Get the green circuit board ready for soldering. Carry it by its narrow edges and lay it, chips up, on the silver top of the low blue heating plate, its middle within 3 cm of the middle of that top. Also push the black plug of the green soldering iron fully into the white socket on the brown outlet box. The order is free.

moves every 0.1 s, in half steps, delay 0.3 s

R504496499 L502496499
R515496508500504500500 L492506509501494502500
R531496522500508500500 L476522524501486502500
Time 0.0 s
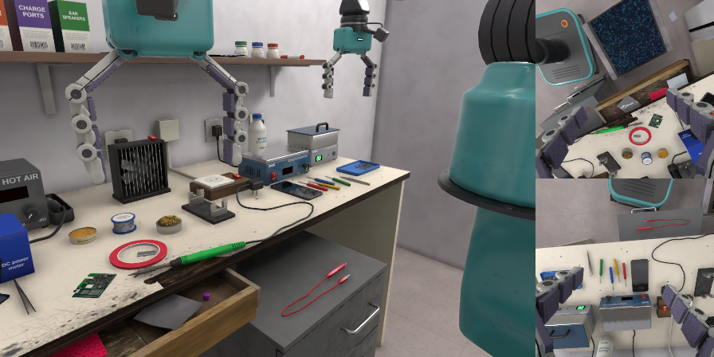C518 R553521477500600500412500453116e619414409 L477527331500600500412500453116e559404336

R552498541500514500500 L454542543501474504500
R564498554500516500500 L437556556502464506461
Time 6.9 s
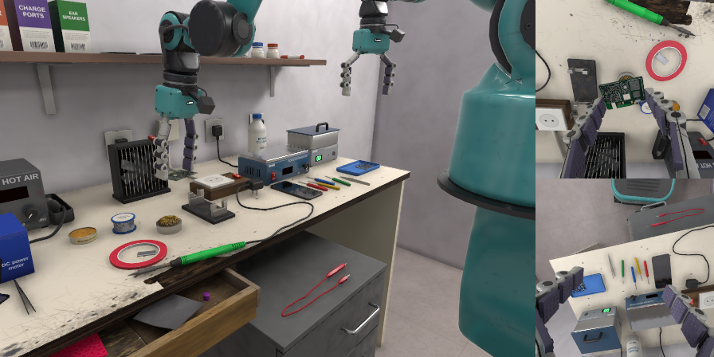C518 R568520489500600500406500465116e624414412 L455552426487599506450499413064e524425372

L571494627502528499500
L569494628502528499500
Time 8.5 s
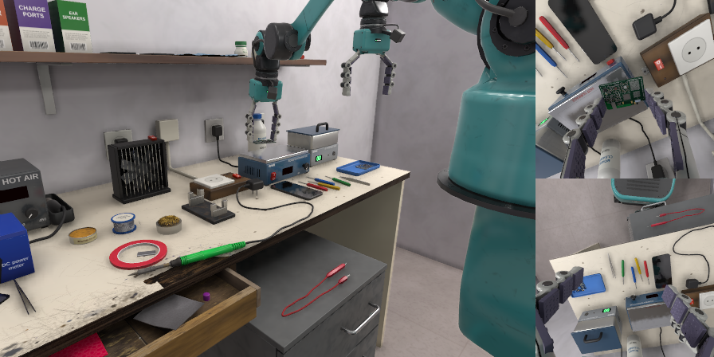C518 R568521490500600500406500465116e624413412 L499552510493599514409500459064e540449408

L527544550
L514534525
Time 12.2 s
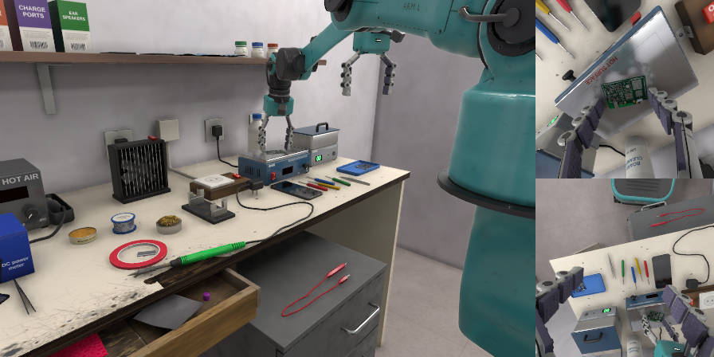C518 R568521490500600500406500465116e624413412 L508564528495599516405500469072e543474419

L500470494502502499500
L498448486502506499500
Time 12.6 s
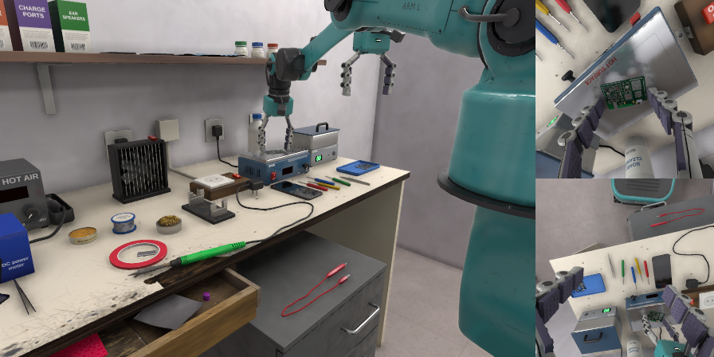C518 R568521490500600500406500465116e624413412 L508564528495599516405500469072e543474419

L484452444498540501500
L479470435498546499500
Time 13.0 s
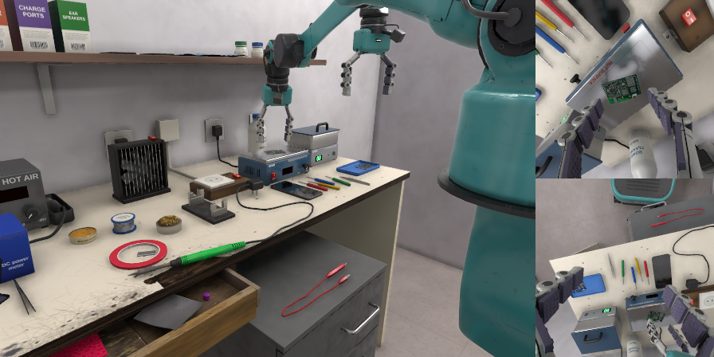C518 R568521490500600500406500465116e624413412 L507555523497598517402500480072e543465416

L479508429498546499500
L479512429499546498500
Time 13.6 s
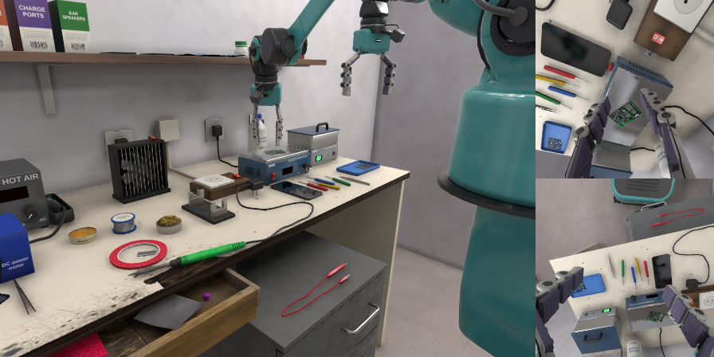C518 R568521490500600500406500465116e624413412 L501555507504599516402501518049e539451409

L480520431501548498500
L480524433503548497500
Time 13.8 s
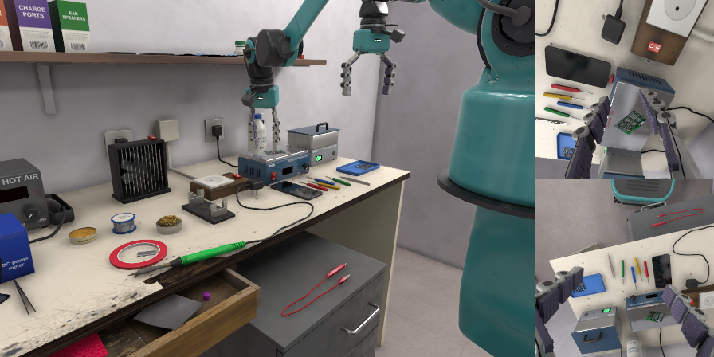C518 R568521490500600500406500465116e624413412 L499556502506599516405501531049e537449407

L481530437501546498500
L483534442504544499500
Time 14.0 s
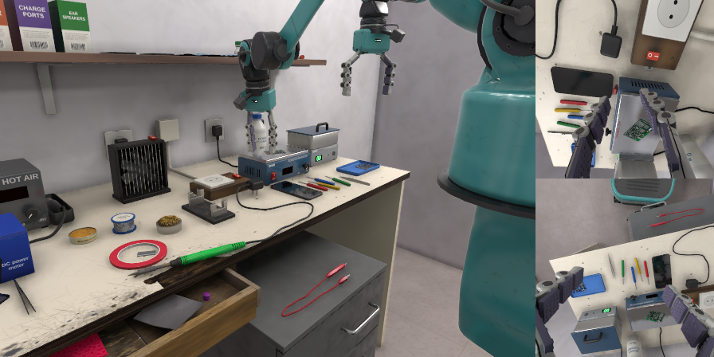C518 R568521490500600500406500465116e624413412 L498557496508598515410501543049e535447405

L485538450504542499500
L490540457504538499500
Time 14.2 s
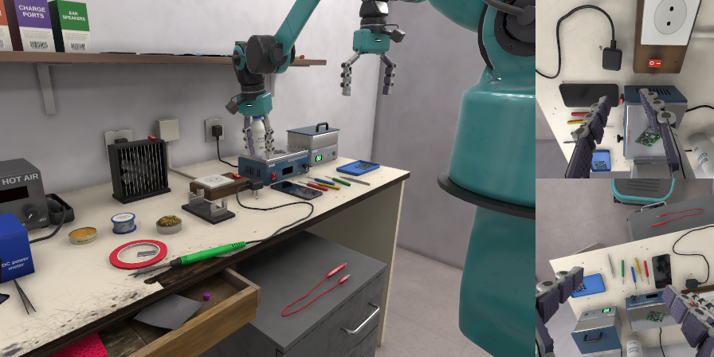C518 R568521490500600500406500465116e624413412 L496560491511598515417501555049e534446403

L492542467502530499500
L493540475502524499500
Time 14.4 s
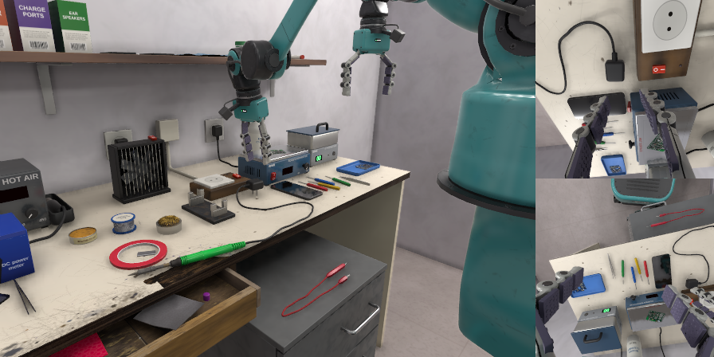C518 R568521490500600500406500465116e624413412 L494563486513598515424501565049e532446402

L497530484
hold
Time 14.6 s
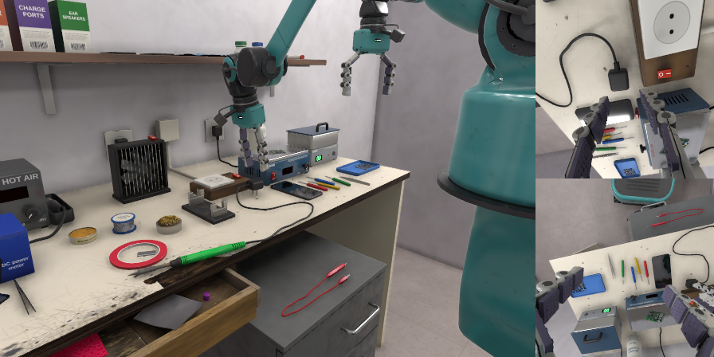C518 R568521490500600500406500465116e624413412 L493566483515598514432500573049e530447401

L501502496
hold
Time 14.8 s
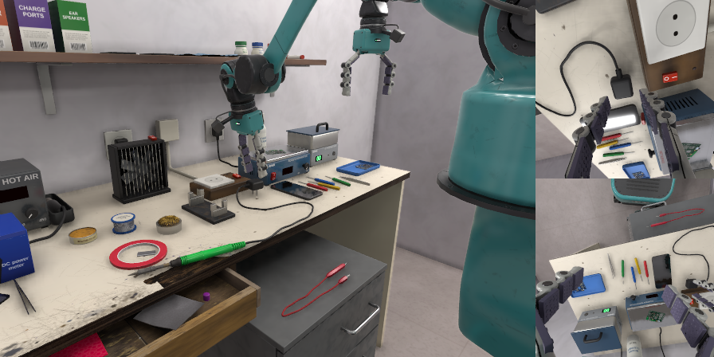C518 R568521490500600500406500465116e624413412 L493570481516598514436500577049e528449402

hold
L499500498
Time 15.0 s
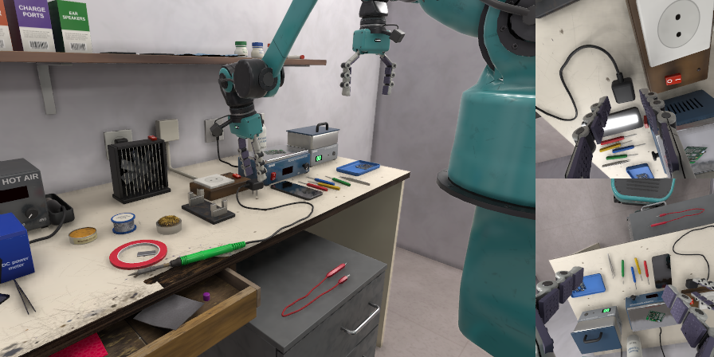C518 R568521490500600500406500465116e624413412 L493572480517598514438500578049e527450402

L501504498
L501508498
L501510498498502501500
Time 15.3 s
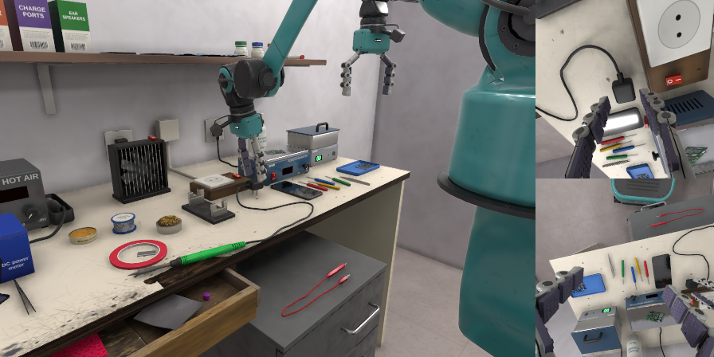C518 R568521489500600500406500465116e624413412 L493571480517598514438500578049e527450402

L500512500
L500512500
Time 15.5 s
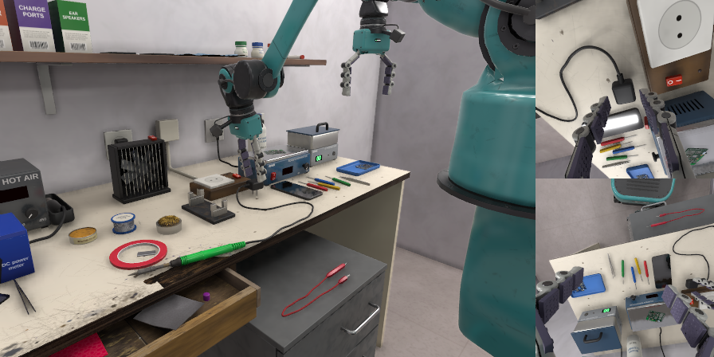C518 R568521490500600500406500465116e624413412 L492572480517598514438500578049e527450402

L502512499499500502500
L501510498
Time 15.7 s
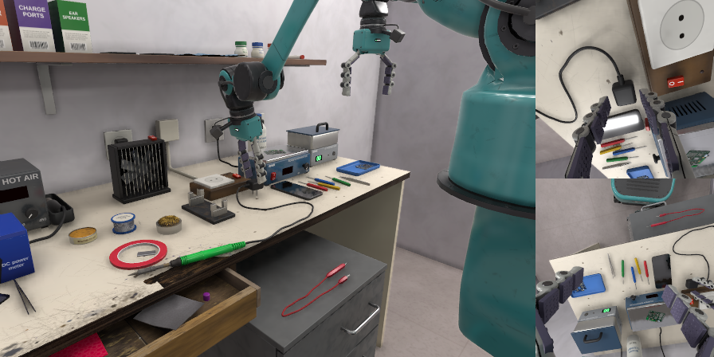C518 R568521489500600500406500465116e624413412 L492573480517598513438500578049e527451402

L501510498499500502500
L502510499498500501500
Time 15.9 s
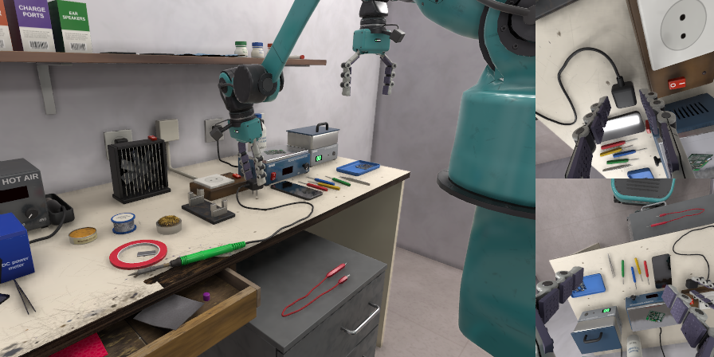C518 R568521490500600500406500465116e624413412 L492575480517598512438500579049e527452403

L502510499
hold
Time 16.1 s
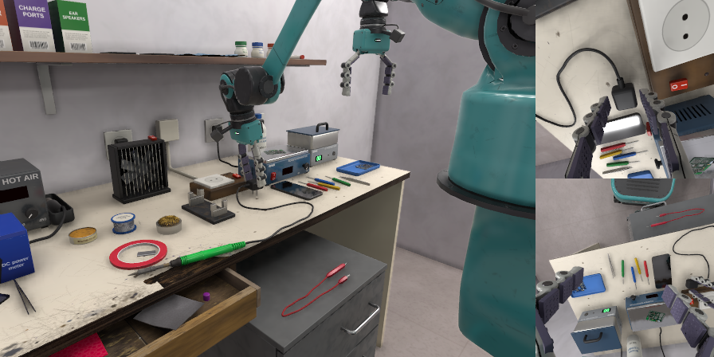C518 R568521490500600500406500465116e624413412 L492576480516598512438500579049e527453403

hold
hold
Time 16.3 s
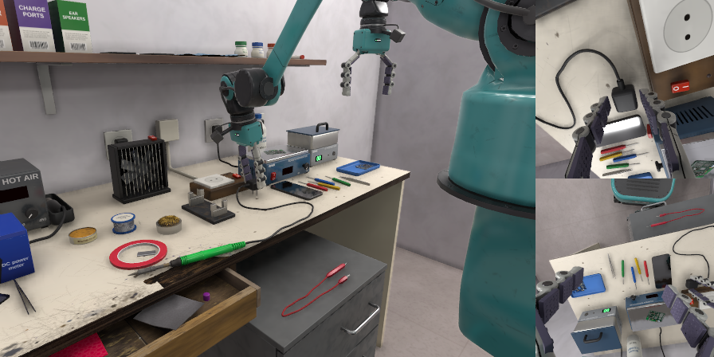C518 R568521489500600500406500465116e624413412 L492577480516598512438501579049e527454404

hold
L502496499500500500474
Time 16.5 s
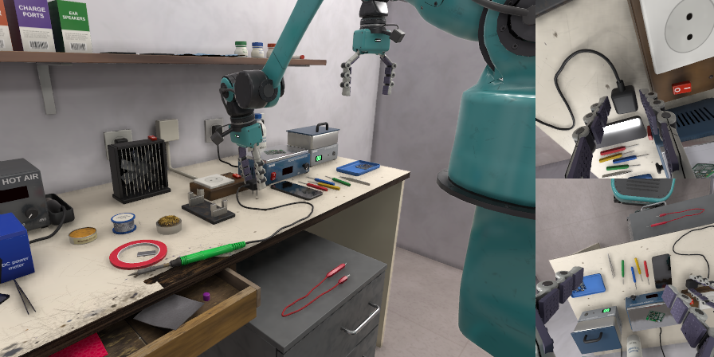C518 R568521490500600500406500465116e624413412 L492578480516598511438501579049e527455404

hold
hold
hold
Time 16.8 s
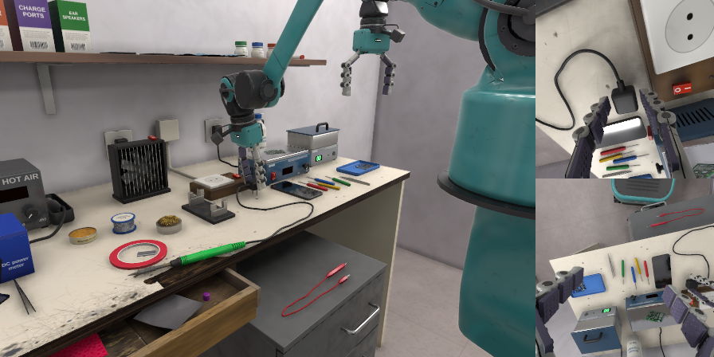C518 R568521489500600500406500465116e624413412 L492578480516598511438501579049e527455404

hold
hold
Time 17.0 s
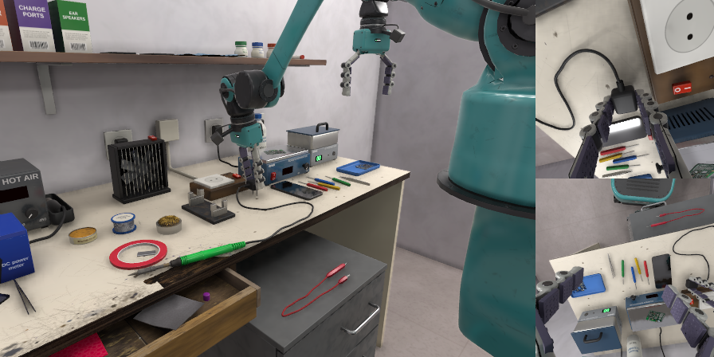C518 R568521490500600500406500465116e624413412 L492578480516598511438501579035e527455404

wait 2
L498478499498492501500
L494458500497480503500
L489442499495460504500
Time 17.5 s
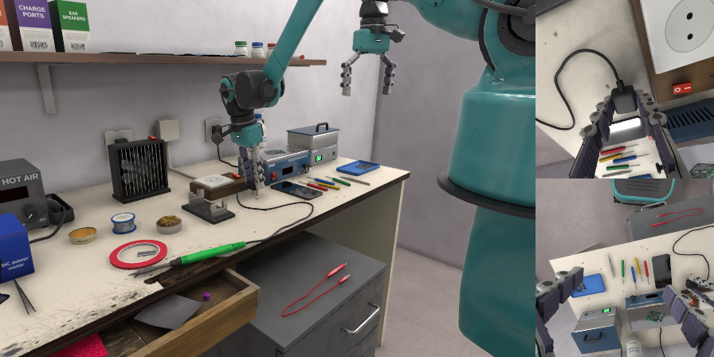C518 R568521490500600500406500465116e624413412 L493578480516598511438501579035e527455404

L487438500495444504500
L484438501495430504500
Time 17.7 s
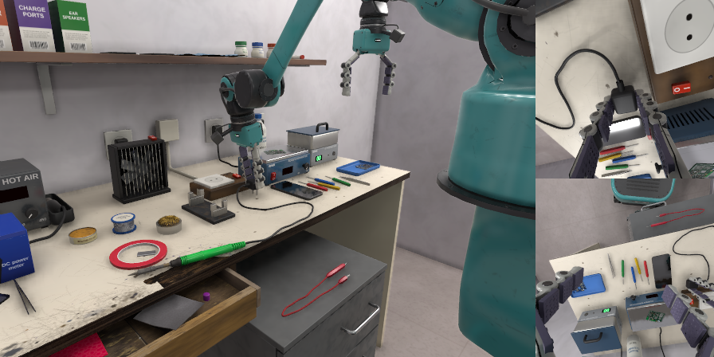C518 R568521490500600500406500465116e624413412 L492577480516598511437501577035e527454404

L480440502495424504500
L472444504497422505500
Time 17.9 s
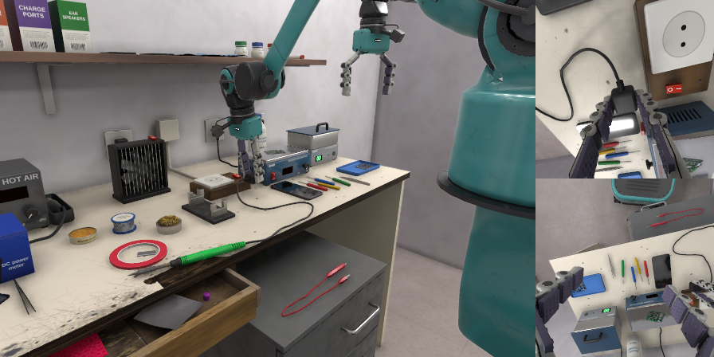C518 R568521490500600500406500465116e624413412 L491572480513598511429502570036e528451403

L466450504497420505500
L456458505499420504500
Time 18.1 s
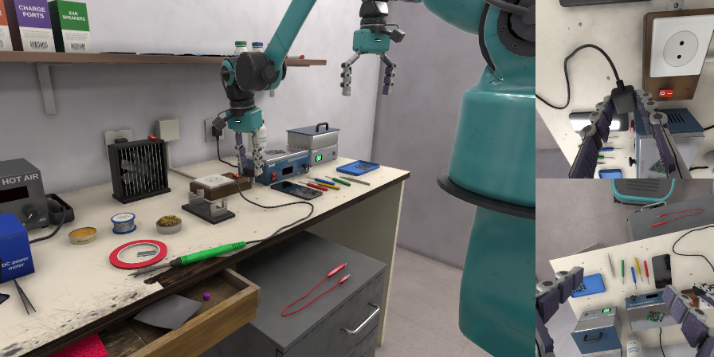C518 R568521489500600500406500465116e624413412 L490567480510599512416502554036e529448401

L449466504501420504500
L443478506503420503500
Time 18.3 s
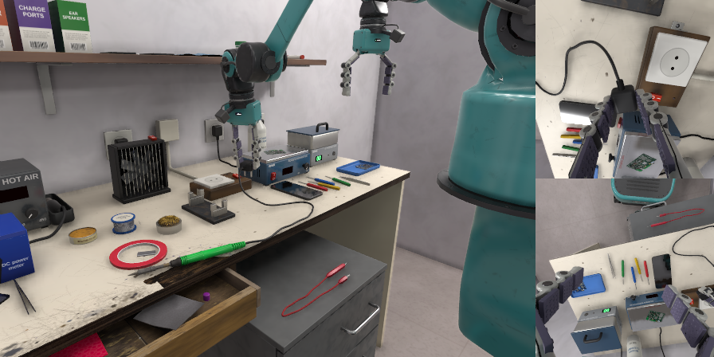C518 R568521490500600500406500465116e624413412 L487562481505599513404501529036e530444399

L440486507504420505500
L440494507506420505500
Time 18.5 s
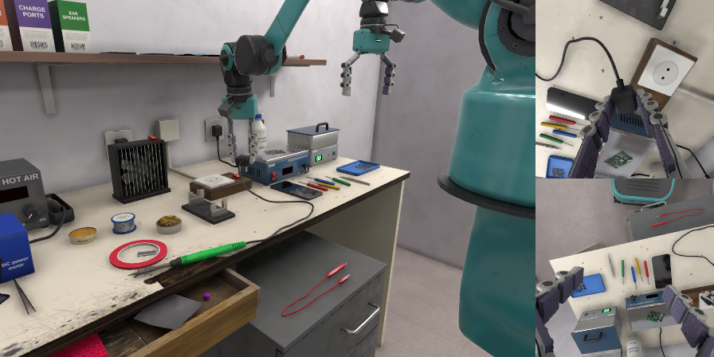C518 R568521489500600500406500465116e624413412 L484560481502599513401500513036e530443399

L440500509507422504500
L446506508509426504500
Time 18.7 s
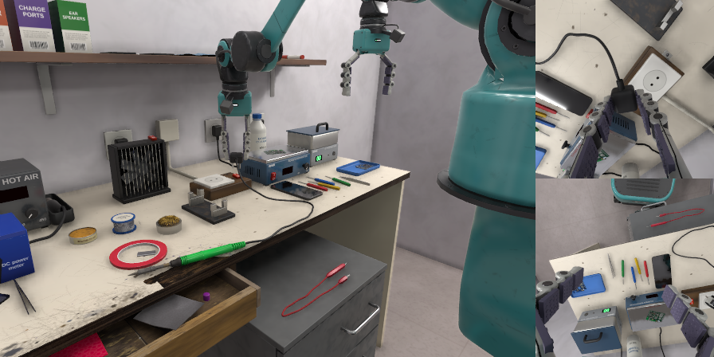C518 R568521490500600500406500465116e624413412 L479558482498599514400500490036e530443398

L452512506509434504500
L462518505509444502500
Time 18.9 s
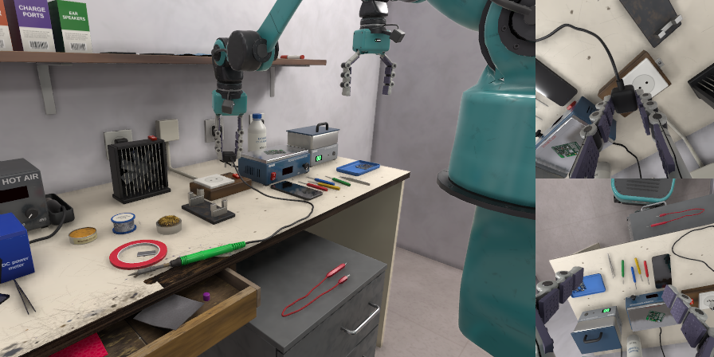C518 R568521490500600500406500465116e624413412 L474558483494599514405499468035e529444399

L471522502507454502500
L484516501504470501500
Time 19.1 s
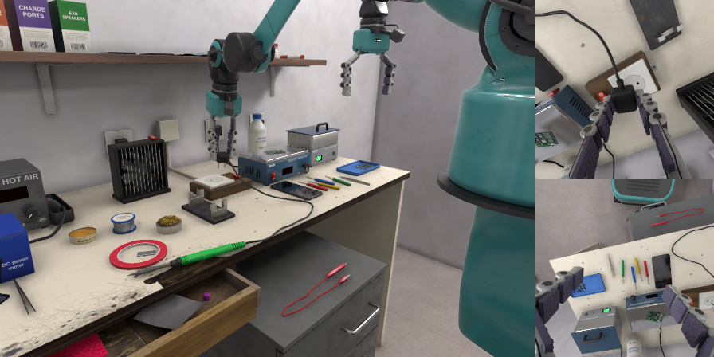C518 R568521490500600500406500465116e624413412 L469559484490598515414499449035e528445399

hold
hold
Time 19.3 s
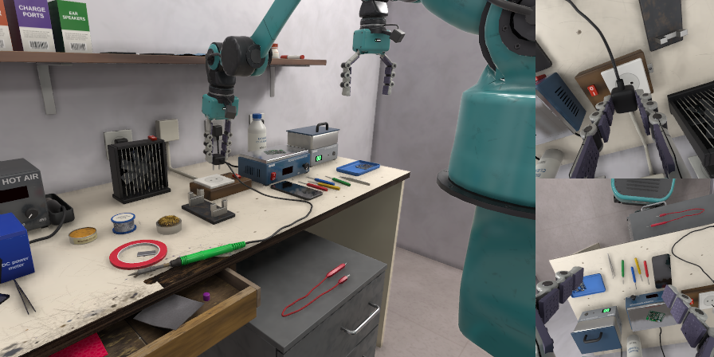C518 R568521490500600500406500465116e624413412 L466561484487598515423500437035e526447399

hold
hold
